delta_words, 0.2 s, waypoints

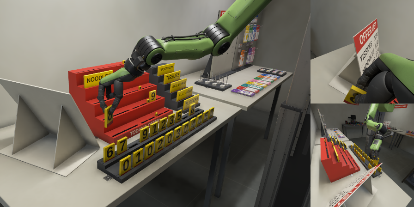R -125 317 740, -7 98 -20, -95 -1 31, 3, tips 15 37 124, 24 55 125, 6 55 125, -10 43 56. Base. Camera 526, 2 36 93, 100 -7 0

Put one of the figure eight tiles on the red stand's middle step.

R right 2 up 1 away 4 tipaway 0 close 3t502513496i498494497m499494497r500499500 B479501447
